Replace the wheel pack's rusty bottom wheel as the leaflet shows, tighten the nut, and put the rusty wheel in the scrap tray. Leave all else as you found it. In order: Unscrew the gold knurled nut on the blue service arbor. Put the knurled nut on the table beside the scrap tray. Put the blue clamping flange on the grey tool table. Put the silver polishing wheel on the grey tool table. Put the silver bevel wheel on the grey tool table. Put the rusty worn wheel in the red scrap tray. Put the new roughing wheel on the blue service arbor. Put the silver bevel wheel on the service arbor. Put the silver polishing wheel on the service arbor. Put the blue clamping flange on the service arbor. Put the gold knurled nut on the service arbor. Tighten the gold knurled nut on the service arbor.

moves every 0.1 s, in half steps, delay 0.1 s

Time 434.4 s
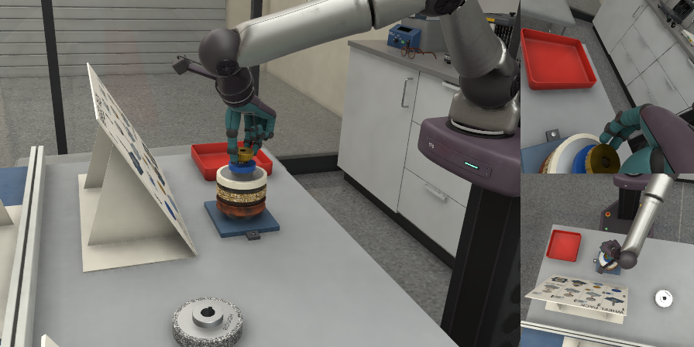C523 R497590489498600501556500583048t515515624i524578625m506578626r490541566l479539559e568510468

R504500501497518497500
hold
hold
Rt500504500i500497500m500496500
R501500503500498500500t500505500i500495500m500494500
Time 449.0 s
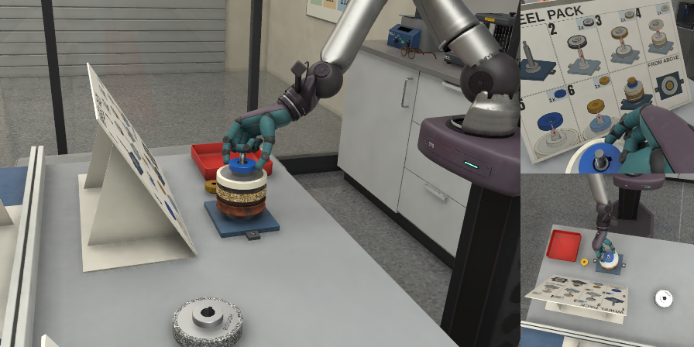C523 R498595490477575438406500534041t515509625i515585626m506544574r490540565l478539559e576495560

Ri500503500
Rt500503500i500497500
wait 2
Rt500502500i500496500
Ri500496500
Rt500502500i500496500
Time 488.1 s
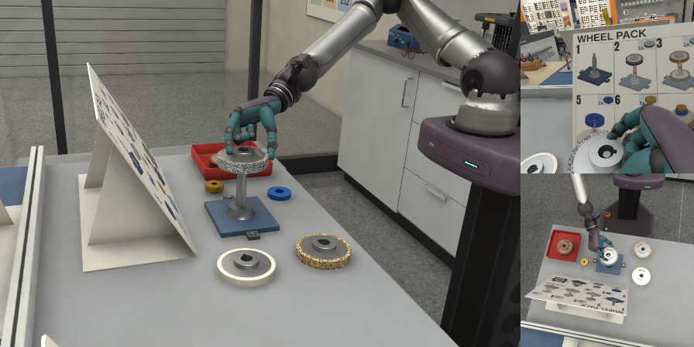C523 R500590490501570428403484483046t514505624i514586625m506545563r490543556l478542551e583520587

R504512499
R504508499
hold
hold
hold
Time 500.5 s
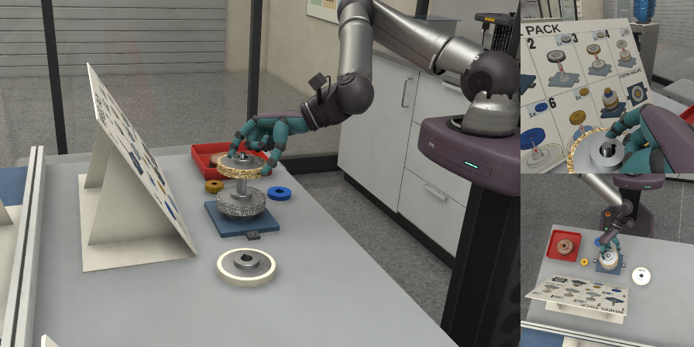C523 R500594487452577457421484560045t513506625i516587626m506545563r490543556l478542551e562531576

R504548501e485538499
R503548503
R504538501
R502526501t504531496
R504518501
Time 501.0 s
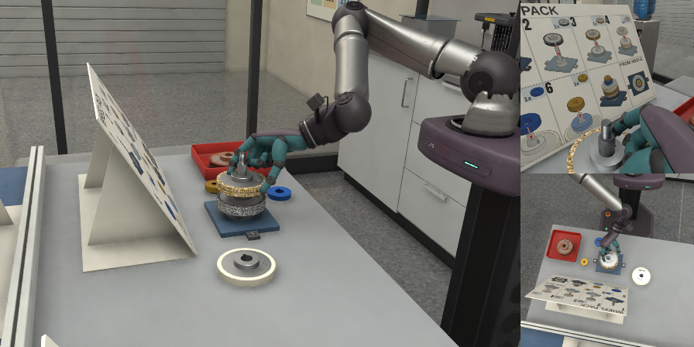C523 R500603487452577457421484560045t514506625i517587626m506545563r490543556l478542551e559538575

R502510501
hold
R502502501
hold
hold
R502498501500500500500
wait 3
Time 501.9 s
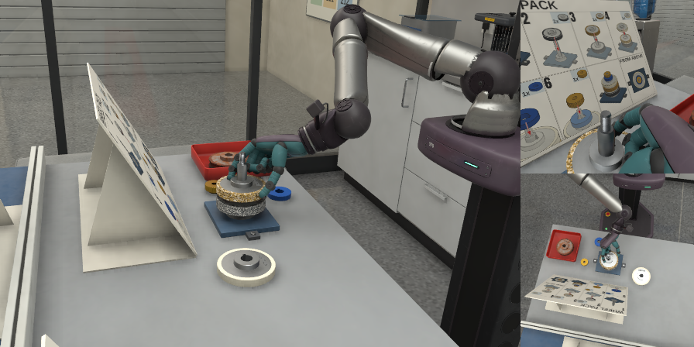C523 R500605487452577458421484560045t515506625i517587626m506545563r490543556l478542551e559539575

R502496501
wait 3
R502502501t502522498i500479498
R502504501500498500500t501506500i500494500
R504504501t500499500i500501500
R505500504498500499500t500497500i500503500
R510490508t499494500i500505500m500500501
R517476512t499493500i499507500m500499505r500499502l500499501
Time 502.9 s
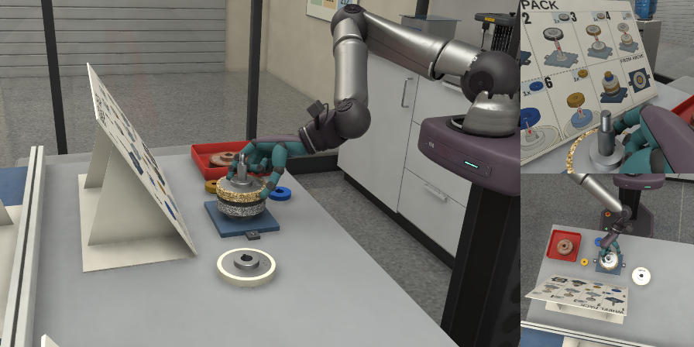C523 R500606487452577457421484559050t516503625i517590626m506545563r490543556l478542551e559539575

R529456521t500495500i499505500m500498507r500498506l501498505
R542444526500498500500t500499500i499502500m500498508r500498504l500498504e547456530
R557440512500492500500m500500506r500498506l501498506e549456529
R569448485500486500500r500499505e534464517
R565464443498480499500m500501502l501500504e498478489
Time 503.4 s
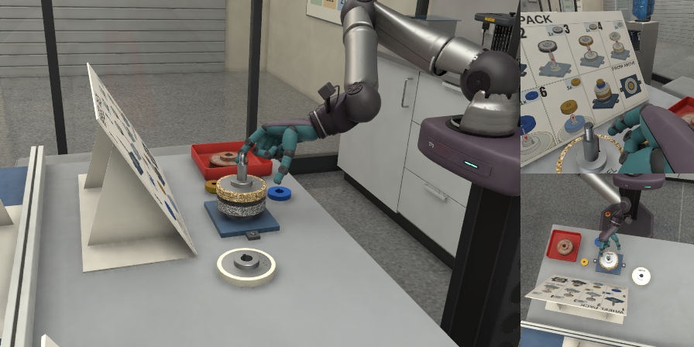C523 R506597491453576456421484559056t515498625i515596626m506543572r490541561l478540555e566532580

R554480411497476501500l500500502e462498463
R526504388496472501500m500500501r500500501
R501524381496470501500
R478546385496468501500
R468560395496470501500e438560443
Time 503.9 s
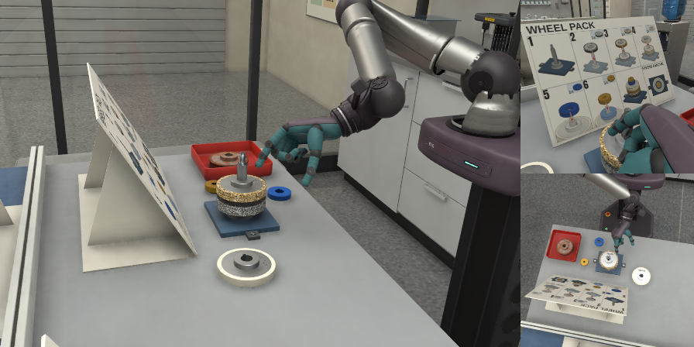C523 R516594473461575447411485544056t515499625i515596626m506544574r490540566l479539559e559532573

R464570406496472501500e447570453
R466572419496476501500e456572452
R473560439497482501500e468554465
R481544459e477540475
R490524481500494500500
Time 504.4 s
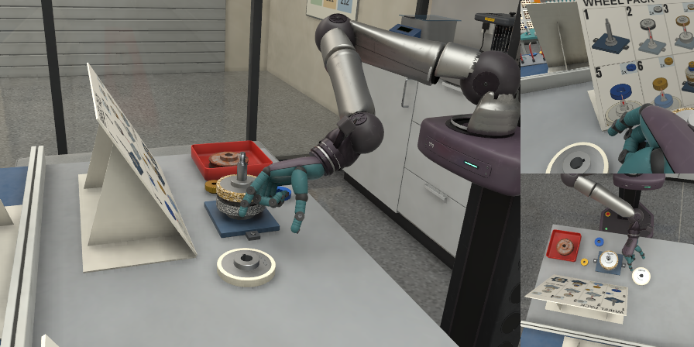C523 R509608452472574438404486526056t515498625i515596626m506544574r490540566l479539559e548544561

hold
R500502500
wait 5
R501498503
hold
hold
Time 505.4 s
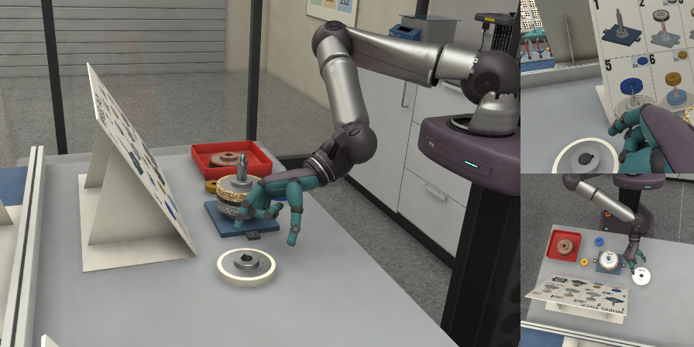C523 R508611450474574438404486524056t515498625i515596626m506544574r490540566l479539559e547547559

hold
R497510490
R492522480
R485540465
R483550458
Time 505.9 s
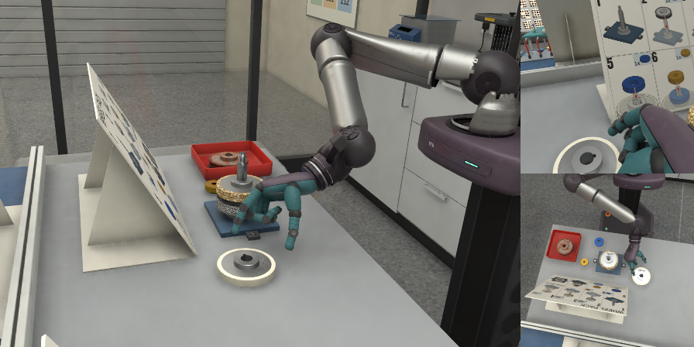C523 R507614447474574438404486523056t515498625i515596626m506544574r490540566l479539559e545550556

R485546460
R489534471
R495516485
hold
hold
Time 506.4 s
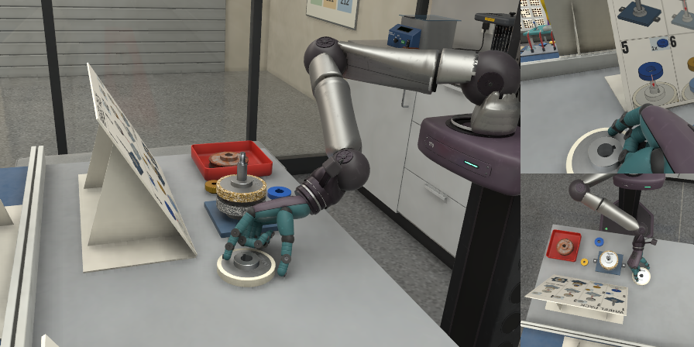C523 R504621441474574438404486523057t516498625i515596626m506544574r490540566l479539559e542555550

Rt499504500i500496500
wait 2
Rt499504500i500496500
Rt498504500i499496500
Rt498504500i499495500
Rt499504500i499495500
Rt499499500
Rt499499500i499495500
Ri499495500
Ri499495500
Ri499494500
Rt500510500i500489500m500500499r500500499
Rt500521499i501479499m500500497r500500497l501501498
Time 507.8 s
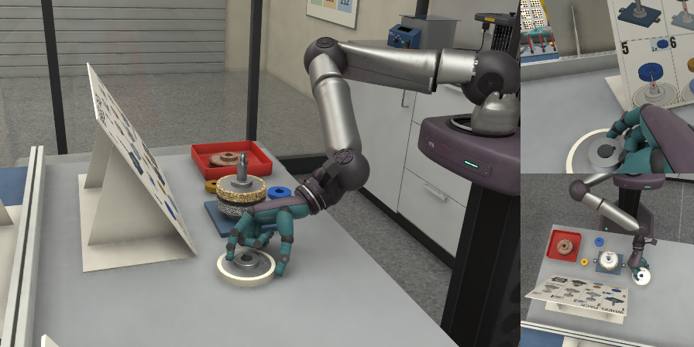C523 R504621441473574438404485524048t516503625i515588625m506544574r490540566l479539559e542555550

R504500501t501531497i502470496
R504488501m500500497r500500497l501501497e501500504
R502472505t501531496i502468495m500500497r500500497
R499440519498502499500m500500497l500500498
R499412538t503531496m500500497r500500497l500500498
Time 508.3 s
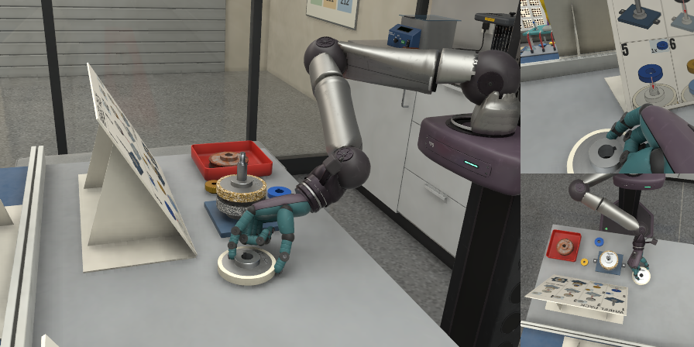C523 R504617442474574438404486524045t514505624i515586625m506544569r490540561l479540556e542553551

R498394557500504500500m500500497l500500498e536414558
R498390570m500500497r500501497l500501498
R497392580500504500500
R498398587i503469495m500500497l500501498
R498406593500504500500r499501498l500501498e585418578
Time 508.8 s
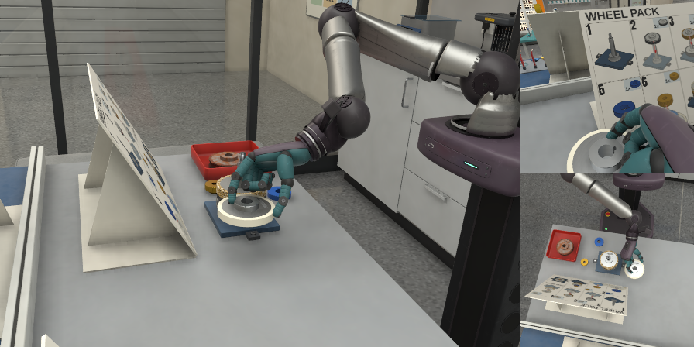C523 R503595457472574438405486527045t515506624i515586625m506544565r490541558l479541553e553533565

R498416599500504500500
R495428607500504500500m500501499
R495442613499504502500r500502499
R496466611e606466566
R497490601500502500500e586492555
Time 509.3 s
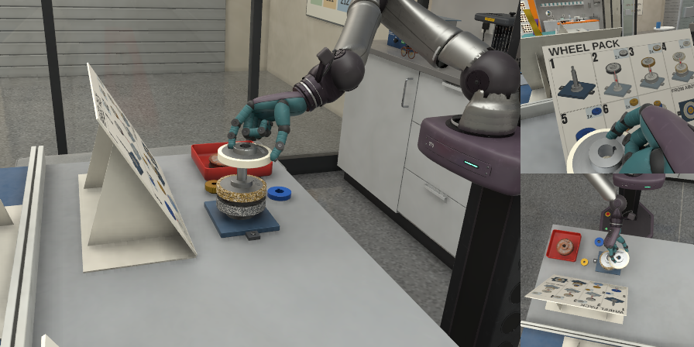C523 R501581479470574439405486529045t515506624i515586625m506545563r490543556l478542551e575519581

R497510571500502500500e553512541
R501520539
R502518511
hold
hold
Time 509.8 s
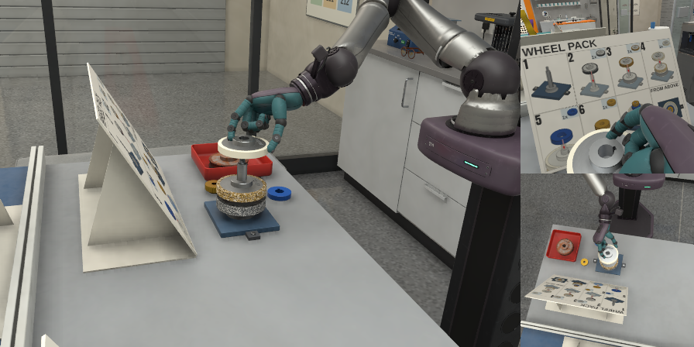C523 R501584489470574439406486530045t515506624i515586625m506545563r490543556l478542551e582522587

hold
Rt504531496i502469495
R502498501
R502500501
R501504503
R501506503
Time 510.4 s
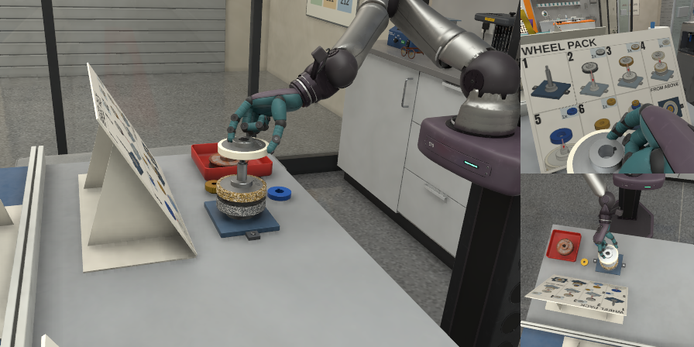C523 R501584489470574439406486530045t516505625i514586625m506545563r490543556l478542551e581523587

R502510501
R503510499
R503512499
R503512499
R502512501t501531496
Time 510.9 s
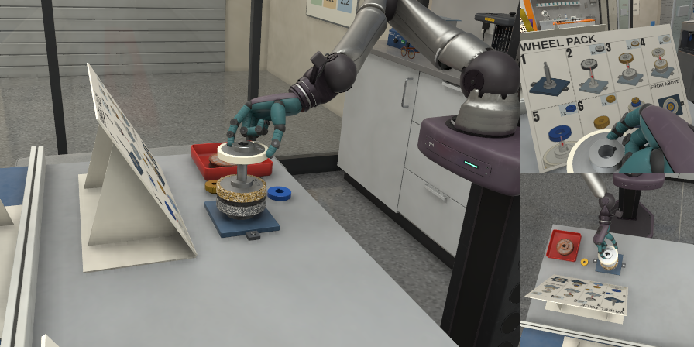C523 R500587489470574439406486530045t516505625i514586625m506545563r490543556l478542551e580525588

R502512501
R502510501
R502510501
R504510501
R504512501
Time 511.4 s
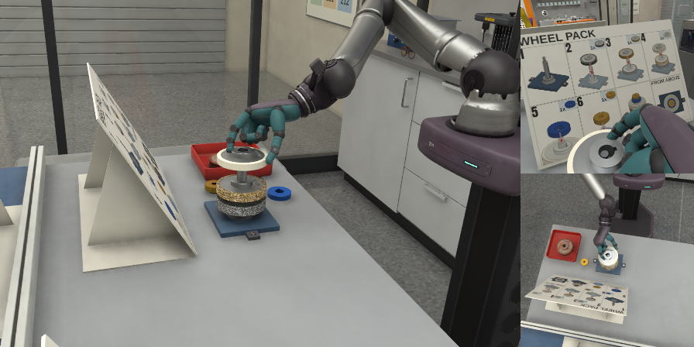C523 R500590489470574439406486530045t516505625i514586625m506545563r490543556l478542551e579528588

R504512499
R502514501
R502512501
R502512501
R504512501t500531496
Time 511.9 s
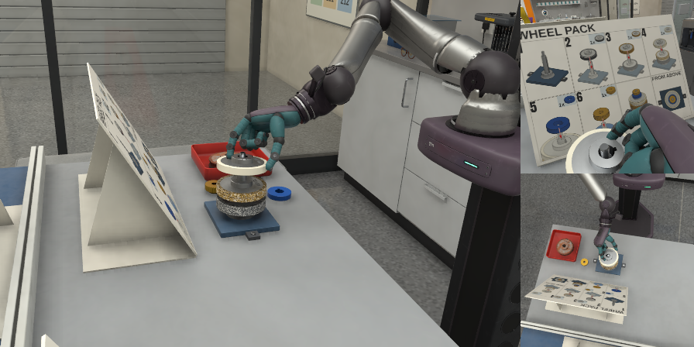C523 R500593488470574439406486530045t516505625i514586625m506545563r490543556l478542551e578531589

R503512503
R503512503
R503512503
R503512503e499520504
R503512503
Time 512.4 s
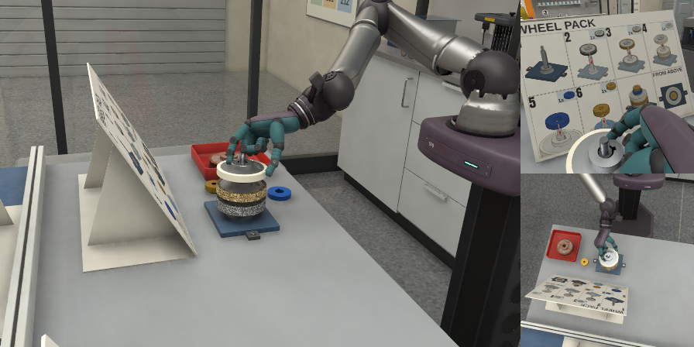C523 R500597488470574439406486530045t515506625i515586625m506545563r490543556l478542551e577535589

R503512503
R503512503
R503510503
R503506503
hold
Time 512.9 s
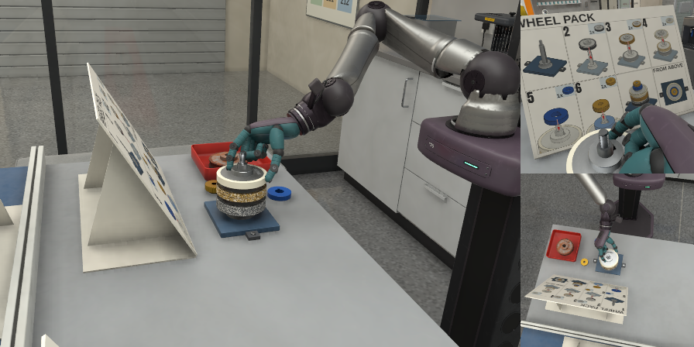C523 R500599488470573439406486530045t515506625i515586625m506545563r490543556l478542551e576538590

R502496501500500500500
R501496503
hold
hold
hold
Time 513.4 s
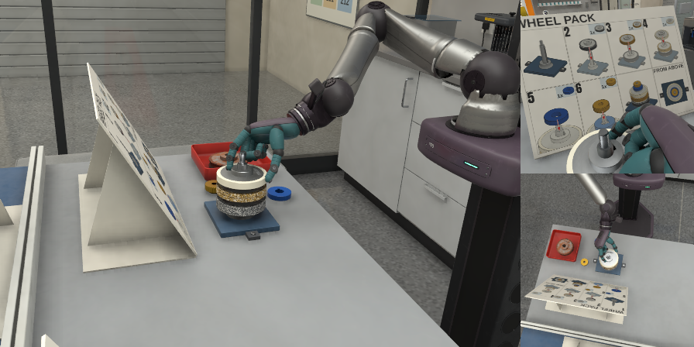C523 R500599488470573439406486530045t515505625i515586625m506545563r490543556l478542551e576538590

hold
R503498503500502500500
R502502505
R501504504
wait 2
R501502504501500498500
R501500504501492498500
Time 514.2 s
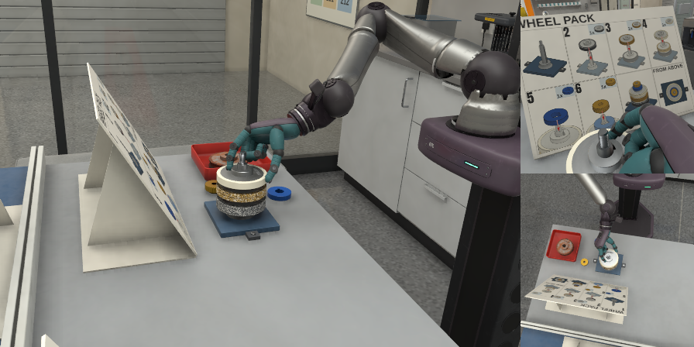C523 R500599488469573439406485530045t515505625i515586625m506545563r490543556l478542551e576538590

R500496506501486498500
R500500506
R501504504
hold
hold
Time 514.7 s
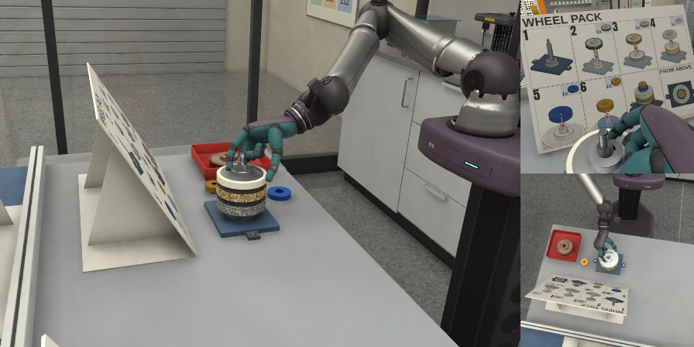C523 R500599489474574438404486524045t515505625i515586625m506545563r490543556l478542551e578536590

R501504504
R501502503500506500500
R501500503500512500500
R502498501501520498500
R502496501501522498500
R504498501501520498500e482516491
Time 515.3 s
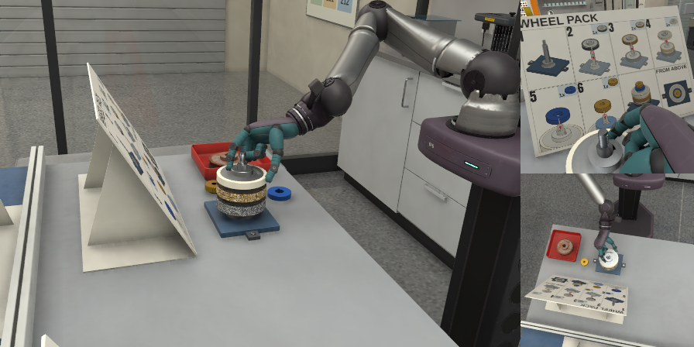C523 R500599488470573439405485529045t515505625i516586625m506545563r490543556l478542551e577537590

R504504501
R503506503
R503506503500502500500t502531496
hold
hold
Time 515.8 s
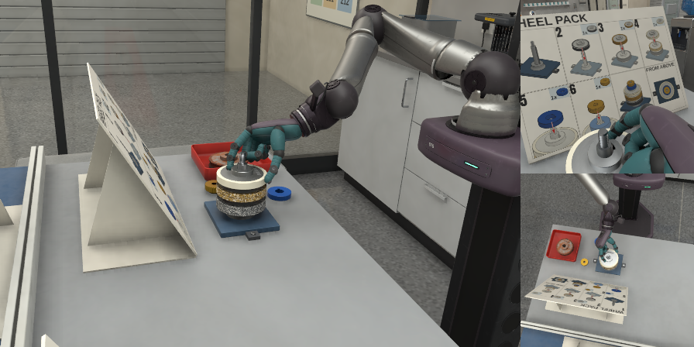C523 R500599488465573442408485536045t515505625i516586625m506545563r490543556l478542551e574540589

R502498501500500500500
R501498503
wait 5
R501498504501494498500
R500498506501486498500
R499498508501480498500
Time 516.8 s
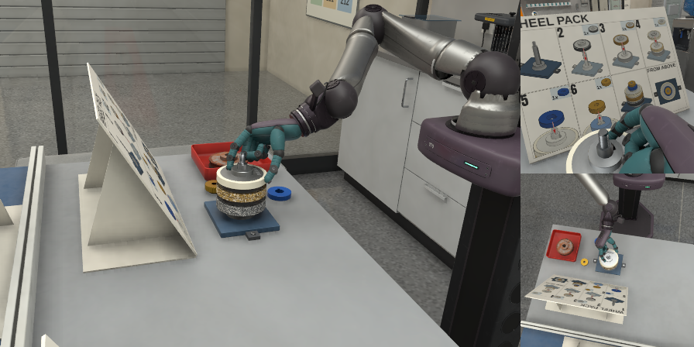C523 R500599488467574441407485534045t515505624i515586625m506545563r490543556l478542551e575540589

R499496508498478499500
R499496508498476499500
R499498508500478500500
R502502507500486500500
R502506505
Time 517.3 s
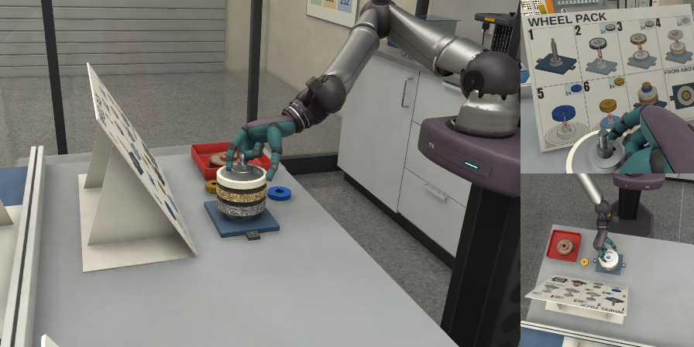C523 R500599489478574436403485518046t517505625i515586625m506545563r490543556l478542551e579534590

hold
hold
R502498501500500500500
R501496503
hold
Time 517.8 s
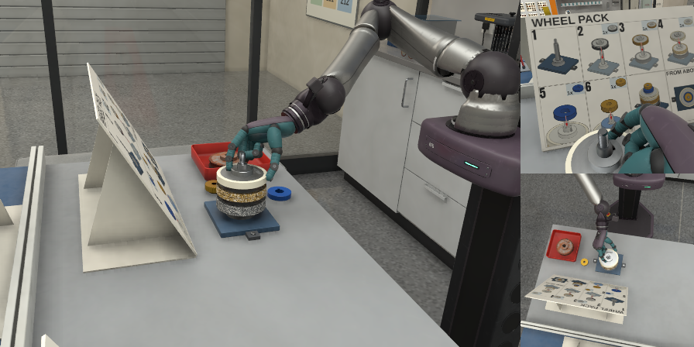C523 R500599489477573436403484518045t517505625i515586625m506545563r490543556l478542551e580536591

hold
hold
Rt498532496
R501498504499502497500
R503498503499512497500
R504496501501522498500
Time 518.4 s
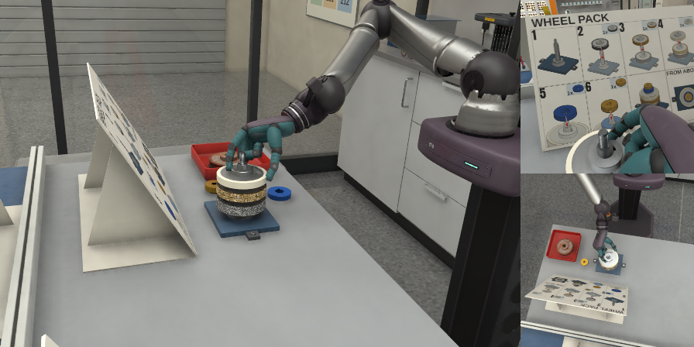C523 R500599489477573436403485518046t516505625i515586625m506545563r490543556l478542551e580535591

R504496501501528498500
R504496501500530500500
R504496501500532500500
R504496501500530500500e469522485
R503502503
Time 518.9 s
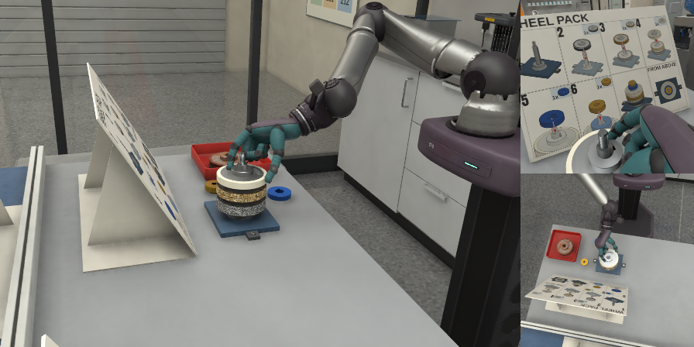C523 R500599488465573442408486537045t514505624i515586625m506545563r490543556l478542551e575538589

R503504503502510501500
R502506505
Rt503531496
R502498501500500500500
R501496503500502500500
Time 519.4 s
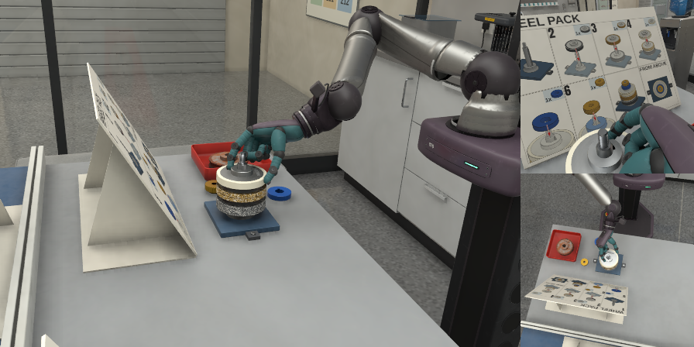C523 R500599488462574444410486542045t515505624i516586625m506545563r490543556l478542551e572540587

hold
hold
R503498503
hold
R502496501500500500500
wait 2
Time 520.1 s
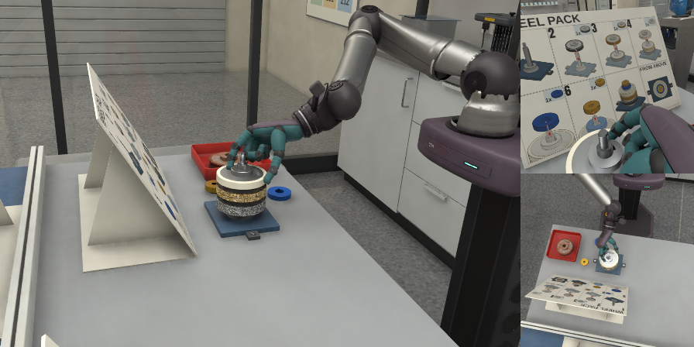C523 R500599488463574444410486542045t514505624i515586625m506545563r490543556l478542551e572540587

hold
R502498501500500500500t504532496
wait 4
R503500503500502500500t503518500i501483499
R502500505500504500500t500502500i500498500
R504500506t500498500i500502500
R504496506t499497500i499504500
R509488512t500493500i500510500m500499502r500499502l500499501
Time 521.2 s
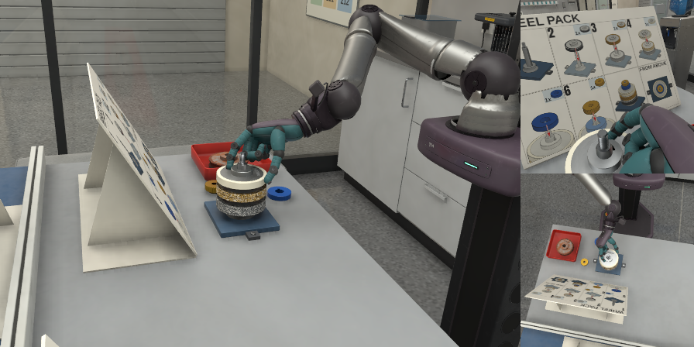C523 R500599488462574444410486542048t514502624i515587625m506545563r490543556l478542551e572540587

R513476517i500509500m500499506r500498504l501498503
R524462528t501498500i500505500r500497505l501497504
R531452539500502500500m500500506r500499506l501499505
R540462553499504497500i500499500m500500506e578460533
R546484566499506496500r500500504l500500503e588472539
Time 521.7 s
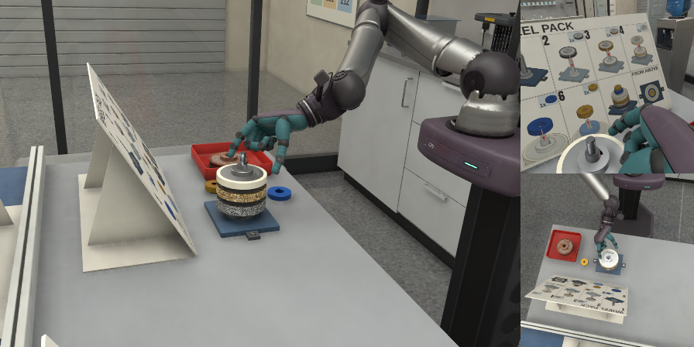C523 R503594493462574444411486543058t515497624i515596625m506544569r490540561l479539555e578534590

R552516579499508491500m500500503e595494543
R556540586498510489500r500500502l500500502
R557560589497512486500
R558568587497512486500r500500501
R553572581498512487500
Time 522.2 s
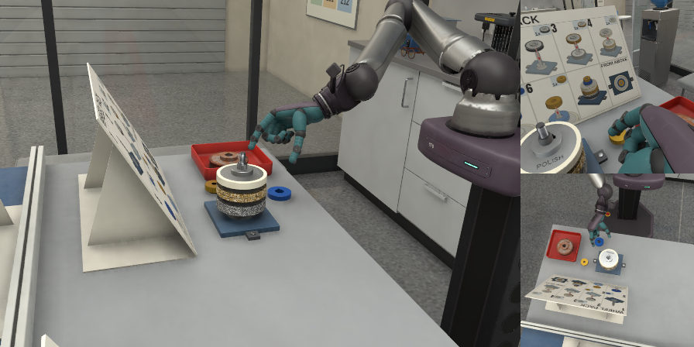C523 R515599512463576446414493550057t515498624i515595625m506544574r490541565l479539559e602533600

R549570571498510489500e579536522
R537558552499508491500e561536520
R524542534e540530513
R511524517
R504512506
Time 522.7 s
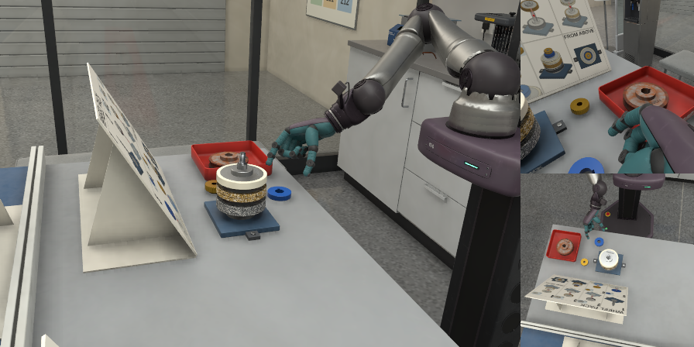C523 R523611524465577447416500555057t515498624i515595625m506544574r490540566l479539559e614540603

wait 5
R501500498
hold
hold
R495510490t500505500i500495500
R490524481
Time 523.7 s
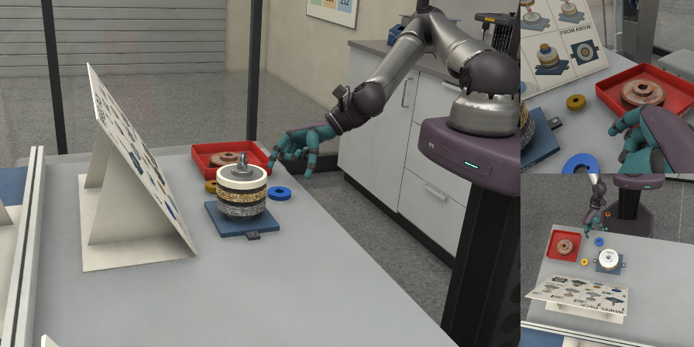C523 R523612525465578448417500555057t515498624i515595625m506544574r490540566l479539559e614540603

R479542469t500505500i500495500
R475552463t500504500i500496500
R477548464t500507500i500493500e443568494
R484538473t500502500i500498500e461550496
Rt500509500i500491500m500500499r500500499l500500499e482528498
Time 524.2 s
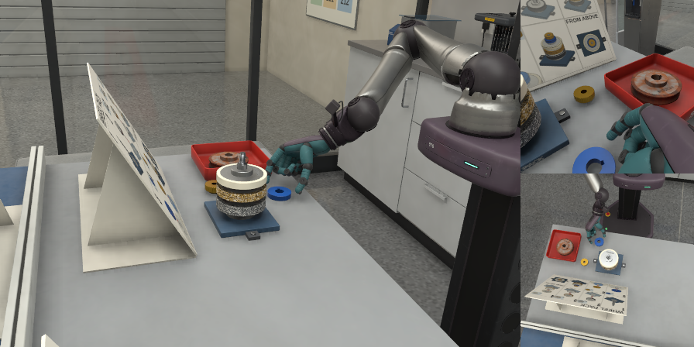C523 R519621518465578447416500555043t515507624i515586625m506544574r490540566l479539559e603553603

R498508493t500499500i500502500m500500501r500500501l500499500
Rt499498500
Ri500505500m500500501r500500501
Rt499496500i500504500
Rt498503500i499497500
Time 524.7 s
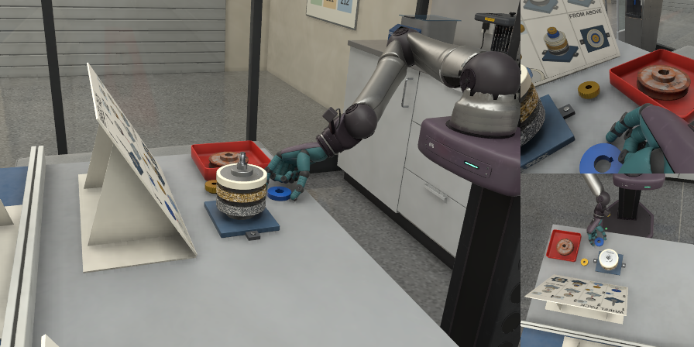C523 R518623517465578447416500555041t516509625i515586626m506544575r490540566l478538559e602554603

hold
Rt499504500
Ri500496500
Rt499503500i500496500
Rt499503500i500496500
Ri500496500
Rt499503500i500496500
Rt499503500i500495500
Rt499503500
Rt498504500i499495500
Ri499495500
hold
Rt499499500i500495500
Rt499503499i500496499
Rt500512498i501488498m500500497r500500497l501501498
Rt500520497i502482497
Rt500521497i502481497m500500497r500500497l501501497
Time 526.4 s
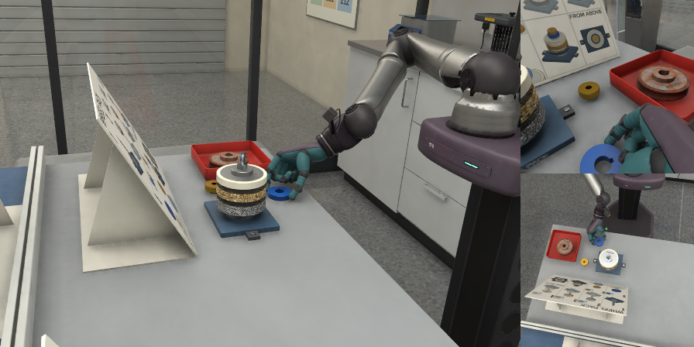C523 R518623517465578448417499555032t516514624i515578625m506544573r490540565l479539558e601554603

R503500499t500521497i502479496m500500497r500500497
R501488498m500500497r500500497l500500498
R499470496500498500500m500500497r500500497l500500498
R492438486500496500500m500500497r500500497l500500498e489434494
R484410475500492500500e483408488
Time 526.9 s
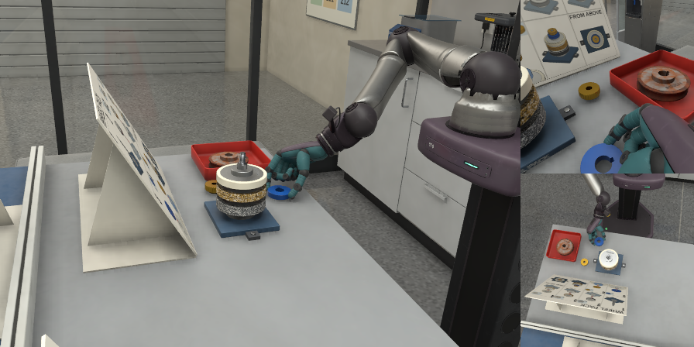C523 R518620517465578447416500555031t515514624i516577625m506544568r490540561l479540555e601550602

R473390463500488500500m500500497r500501497l500501498e475388476
R467386452500484500500e471378464
R459386444500484500500t502521497m500500497l500501498e466378453
R455390437500482500500i501479496m500501498r499501498e466386447
R447398430500484500500
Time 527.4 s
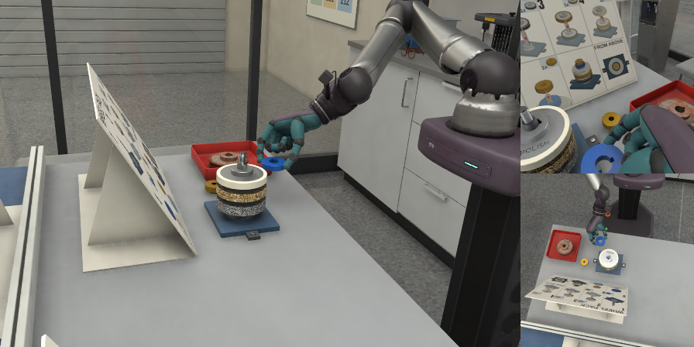C523 R513600509470578445412500548031t515515624i516577625m506544565r490541558l479541552e596530597

R443412424500484500500
R439438422499486502500
R442468426497488501500e430484453
R457498448e441512474
R477516470500496500500e457524489
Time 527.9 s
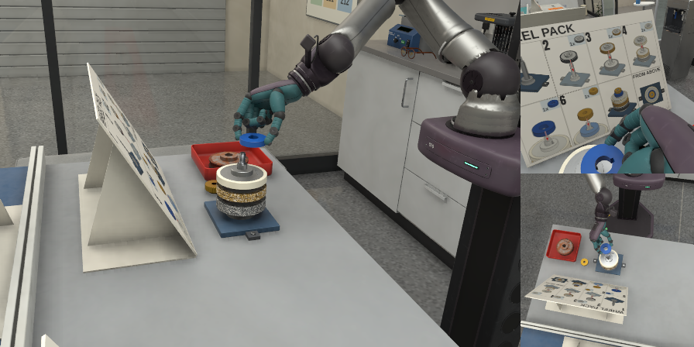C523 R499583492477578441407500537032t516514625i514577625m506545563r490542556l478541551e582514583

R493516491
hold
hold
hold
hold
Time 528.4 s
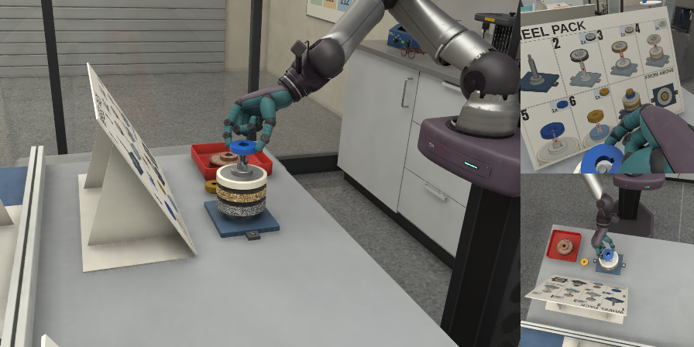C523 R497586490478578441407500536032t516514625i514577625m506545563r490542556l478541551e579517582

hold
hold
R504498501
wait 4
R501502498
R499506496
R499510496
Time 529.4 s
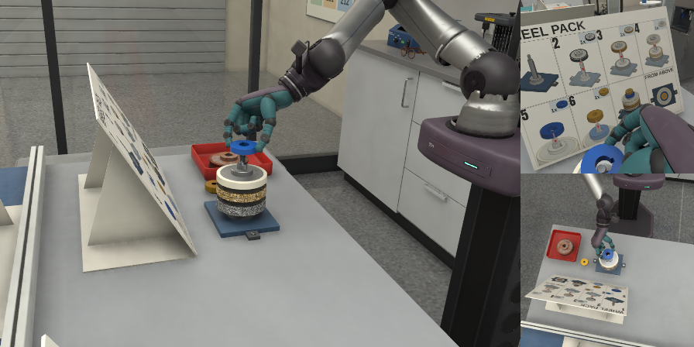C523 R497586490478578441407500536032t516514625i514577625m506545563r490542556l478541551e579517583

R501512498
R503512499
R503512499
R503512499
R503514499
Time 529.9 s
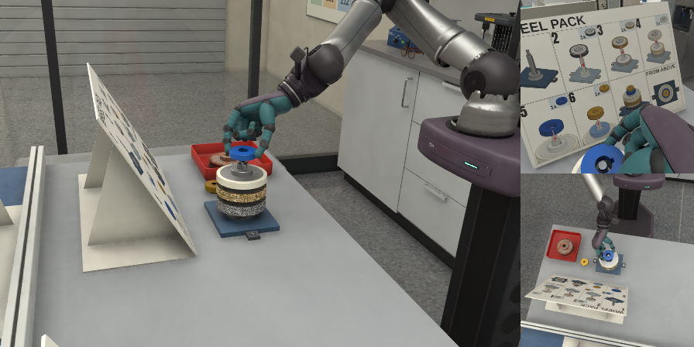C523 R497589489478578441407500536032t516514625i514577625m506545563r490542556l478541551e577520583

R502514501
R504514499
R502512501
R503512499
R502512501
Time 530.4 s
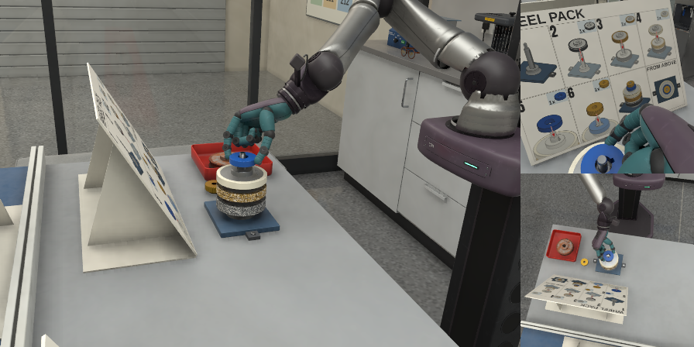C523 R497592489478578441407500536032t516514625i514577625m506545563r490542556l478541551e576522583

R502512501
R504514501
R504514499t500521496m500500499r500501499l500501499
hold
R504504501
